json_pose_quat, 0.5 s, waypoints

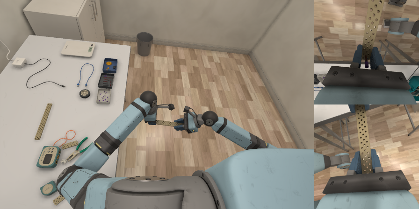R 446 85 125, 7 77 -63, 100 -9 0, 24. L 458 222 146, -4 -22 -98, -100 9 2, 24. Camera 61 308 871, 56 -13 -82, -2 -99 14
{"right": {"position": [0.446, 0.085, 0.125], "rotation": [0.291, -0.665, -0.611, -0.318], "gripper": 0.024}, "left": {"position": [0.458, 0.222, 0.146], "rotation": [0.089, 0.670, -0.734, 0.065], "gripper": 0.024}}

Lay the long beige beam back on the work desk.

{"right": {"position": [0.446, 0.086, 0.125], "gripper": 0.046}, "left": {"position": [0.459, 0.222, 0.146], "gripper": 0.001}}
